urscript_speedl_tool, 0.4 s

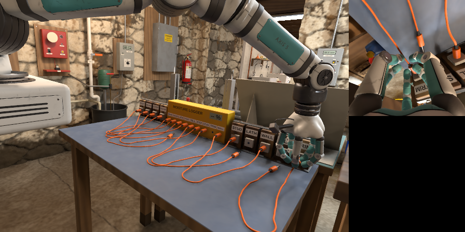R 382 257 572, 10 99 11, 62 -15 77, 28, tips 0 -22 147, 21 -7 147, 13 18 146, -13 18 146, -21 -6 146. Base. Camera 1074, 1 24 97, 100 -6 0

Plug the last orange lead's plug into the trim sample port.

speedl(in_tool([0.000, -0.007, 0.034, -0.01, -0.01, 0.02]), a=5)
rq_move(236)
set_thumb([0.000, 0.020, 0.003])
set_index([-0.015, 0.008, 0.001])
set_middle([-0.011, -0.015, 0.001])
set_ring([0.010, -0.015, 0.001])
set_little([0.018, 0.007, 0.001])
set_base([0.000, 0.000, 0.000])
